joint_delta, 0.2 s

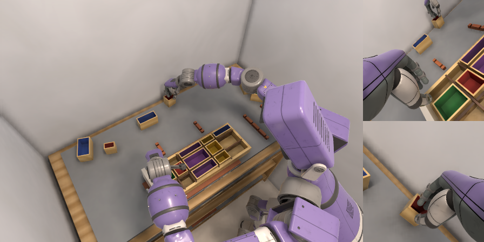R joints 126 30 -118 49 87 -46 42, 740 -290 100, -1 -1 -100, 97 -25 0, 17, tips 15 31 125, 23 63 125, 7 62 125, -10 40 66. L joints 130 51 -96 98 95 -54 3, 569 140 185, 0 0 -100, -71 71 0, 20, tips 14 -29 124, 21 -66 126, 4 -62 126, -10 -40 66. Torso joints 391. Base. Camera 299 485 1104, 26 -52 -81, -90 -44 0

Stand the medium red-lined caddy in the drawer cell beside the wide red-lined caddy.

R480500501497488521511501t500500499i500500500m500500500r500500500 L500500500500500500500499t500500500r500500500 B500500500
